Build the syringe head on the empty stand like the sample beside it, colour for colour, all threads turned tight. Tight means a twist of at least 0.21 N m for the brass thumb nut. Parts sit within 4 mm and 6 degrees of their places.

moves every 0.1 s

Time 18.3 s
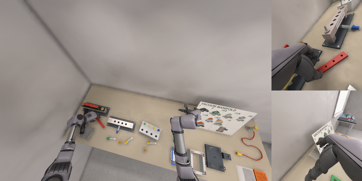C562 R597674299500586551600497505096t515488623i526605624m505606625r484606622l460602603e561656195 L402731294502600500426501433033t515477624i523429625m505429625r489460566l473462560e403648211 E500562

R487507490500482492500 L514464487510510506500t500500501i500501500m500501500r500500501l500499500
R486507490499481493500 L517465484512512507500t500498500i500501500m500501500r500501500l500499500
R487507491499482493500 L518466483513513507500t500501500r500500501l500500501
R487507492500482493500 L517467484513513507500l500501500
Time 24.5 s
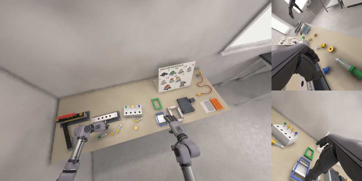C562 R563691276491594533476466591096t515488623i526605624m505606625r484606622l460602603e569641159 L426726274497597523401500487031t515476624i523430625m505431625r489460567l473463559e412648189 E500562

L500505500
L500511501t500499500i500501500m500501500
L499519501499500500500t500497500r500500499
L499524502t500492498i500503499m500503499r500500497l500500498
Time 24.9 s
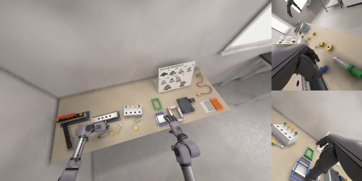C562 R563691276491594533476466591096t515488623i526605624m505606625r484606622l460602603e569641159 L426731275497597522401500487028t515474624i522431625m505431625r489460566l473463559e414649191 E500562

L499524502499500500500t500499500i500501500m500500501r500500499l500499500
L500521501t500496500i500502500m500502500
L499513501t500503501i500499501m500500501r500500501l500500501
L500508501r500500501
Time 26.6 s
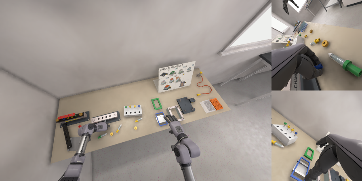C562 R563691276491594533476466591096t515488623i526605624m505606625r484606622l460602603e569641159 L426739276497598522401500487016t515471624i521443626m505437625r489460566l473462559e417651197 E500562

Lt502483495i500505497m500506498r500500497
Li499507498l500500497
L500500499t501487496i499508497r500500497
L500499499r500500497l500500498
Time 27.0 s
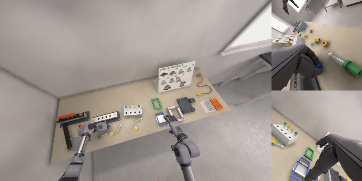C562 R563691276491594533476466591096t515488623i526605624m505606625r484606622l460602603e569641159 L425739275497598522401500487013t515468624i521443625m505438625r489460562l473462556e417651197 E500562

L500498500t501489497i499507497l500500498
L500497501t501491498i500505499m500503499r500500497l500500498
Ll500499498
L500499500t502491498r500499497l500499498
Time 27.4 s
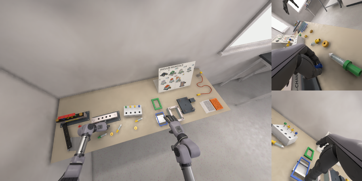C562 R563691276491594533476466591096t515488623i526605624m505606625r484606622l460602603e569641159 L426738275497598522401500487014t515469624i521443626m505438625r489460559l473462553e417651196 E500562

Ll500499498
hold
L500500498r500499499l500499499
L501500492
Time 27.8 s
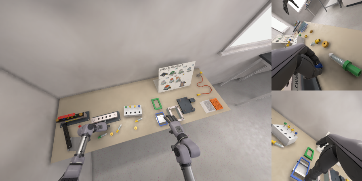C562 R563691276491594533476466591096t515488623i526605624m505606625r484606622l460602603e569641159 L426738275497598522401500487014t515469624i521442626m505438625r488458557l472461552e417651196 E500562

L502500485
L502500481r500499499l500499499
L502500482
L501500489
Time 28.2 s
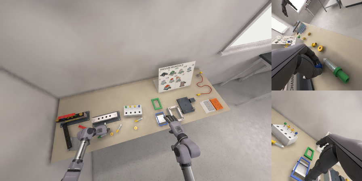C562 R563691276491594533476466591096t515488623i526605624m505606625r484606622l460602603e569641159 L426738268497598522401500487014t515469624i521442626m505438625r488457556l472460551e416650190 E500562

L501500496
hold
hold
L497495498499501499500
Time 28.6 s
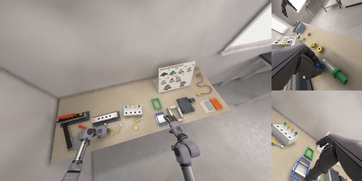C562 R563691276491594533476466591096t515488623i526605624m505606625r484606622l460602603e569641159 L426738267497598522401500487014t515469624i521442626m505438625r488457556l472460551e416650189 E500562

L493488495498501499500
L486478491497500500500
L480473486495500500500
L474472481493500499500
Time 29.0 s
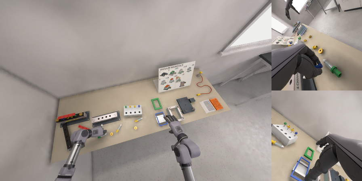C562 R563691276491594533476466591096t515488623i526605624m505606625r484606622l460602603e569641159 L420729263498599516401500488014t515469624i521442626m505438625r488457556l472460551e408646185 E500562

L469475479492500498500t501489497i500506498m500504499
L466484476492500498500t501488496i499507497m500505498
L465494475491500499500t501487496i499508497m500506498
L465506475491500499500
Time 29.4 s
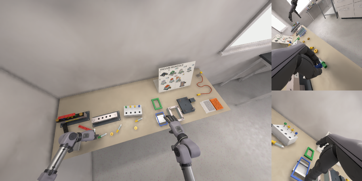C562 R563691276491594533476466591096t515488623i526605624m505606625r484606622l460602603e569641159 L406723252499600504401500488013t515469624i521443625m505438625r488457556l472460551e392635182 E500562

L466515477491500499500t501491498i500505499m500503499
L471524480493500499500
L476528483494500499500i500505498
L485526488496500499500t501490497
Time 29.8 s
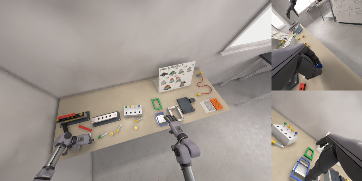C562 R563691276491594533476466591096t515488623i526605624m505606625r484606622l460602603e569641159 L395733244502600494401501487014t515469624i521443625m505438625r488457556l472460551e390635187 E500562

L490521492497500500500t501488496i500506497m500504498
L496513497t501487496m500505498
L499507499t501489497i500506498m500504498
L500503500t501491498i500505499m500503499
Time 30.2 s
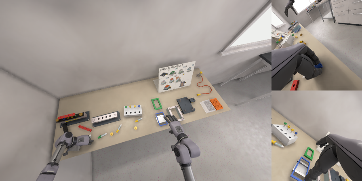C562 R563691276491594533476466591096t515488623i526605624m505606625r484606622l460602603e569641159 L393738242501600493401501487013t515469624i521443625m505438624r488457556l472460551e393638191 E500562

hold
hold
hold
Lt501495499i500503499m500502499
Lt500500499i500500499m500501500
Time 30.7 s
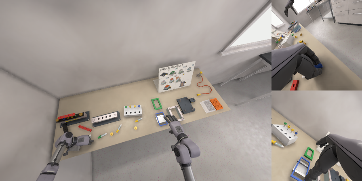C562 R563691276491594533476466591096t515488623i526605624m505606625r484606622l460602603e569641159 L393738242501600493401500487014t515469624i521443625m505438625r488457556l472460551e393638191 E500562

Lt500501500i500499500m500499500
Li500499500
Lt500501500i500499500m500498500
Li500498500
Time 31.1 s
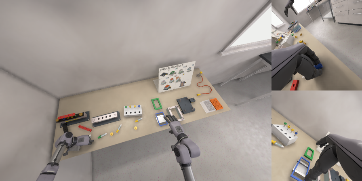C562 R563691276491594533476466591096t515488623i526605624m505606625r484606622l460602603e569641159 L393739242501600493401500487017t515471624i521441625m505437625r488457556l472460551e393638191 E500562

Lt500505500i500495500m500495500
Lt500504500i501491500r500502505l500501504
Lt500502500r500503506
Lr500503507l500501504
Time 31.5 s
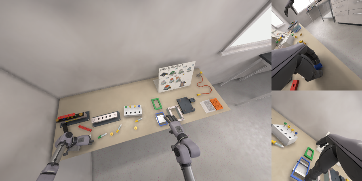C562 R563691276491594533476466591096t515488623i526605624m505606625r484606622l460602603e569641159 L393739242501600493401500487027t515475624i522433625m505432625r489459560l472461554e393639191 E500562

Li500499500r500501505l500501504
Lr500500504l500501504
Ll500501504
hold
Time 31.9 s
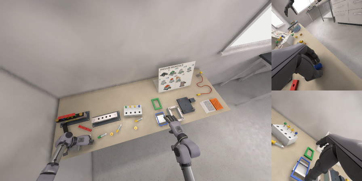C562 R563691276491594533476466591096t515488623i526605624m505606625r484606622l460602603e569641159 L393739242501600493401500487028t515474624i522432625m505432625r489460566l473462559e393639191 E500562

Lm500500501
L500498500
L500494500
L499486500
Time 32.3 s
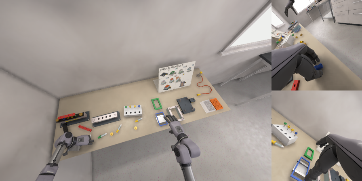C562 R563691276491594533476466591096t515488623i526605624m505606625r484606622l460602603e569641159 L393737242501600493401500487028t515474624i522432625m505432626r489460566l473462560e393638190 E500562

L499476500
L500471501t500503500i500496500m500497500
L501474501500500500500t500507500i501493500m500493500
L501483501t500510500i501490500m500490500
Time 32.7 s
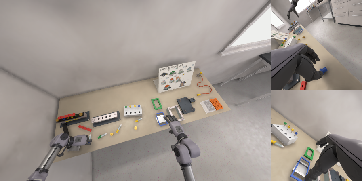C562 R563691276491594533476466591096t515488623i526605624m505606625r484606622l460602603e569641159 L393726243501600493401500488037t515479624i523427625m505427626r489460566l473462560e386631185 E500562

L500492500t500509500i501492500m500492500
hold
hold
hold
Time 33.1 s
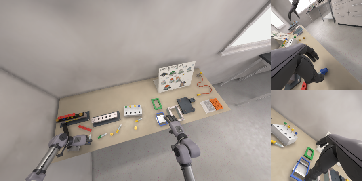C562 R563691276491594533476466591096t515488623i526605624m505606625r484606622l460602603e569641159 L393725243501600493401500487050t514486624i523421625m505421626r489460566l473462560e384629184 E500562

B504499505
B515497519
B530494537
B543492553
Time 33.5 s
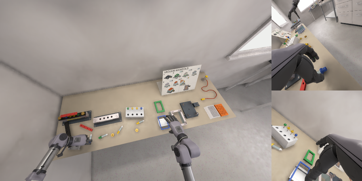C562 R561689275491594533474466590096t515488623i526605624m505606625r484606622l460602603e567639155 L391722240501600493401500486050t514486624i523421625m505421626r489460566l473462560e383626181 E500562

B550491560
B550492560
B543493552
B529495535
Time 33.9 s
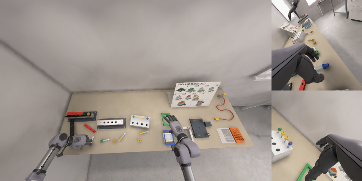C561 R564692282491594533474466590096t515488623i526605624m505606625r484606622l460602603e570642162 L394726246501600493401500486050t514486624i523421625m505421626r489460566l473462560e386629187 E500562

B512497515
hold
hold
hold
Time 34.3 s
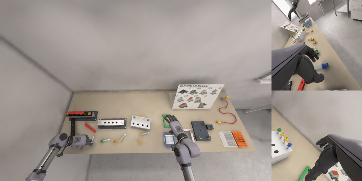C562 R564690274491594533476466591096t515488623i526605624m505606625r484606622l460602603e569640158 L394724242501600493401500488050t514486624i523421625m505421626r489460566l473462560e385627184 E500562

hold
hold
L498500501497497501500
L496500503495493503500
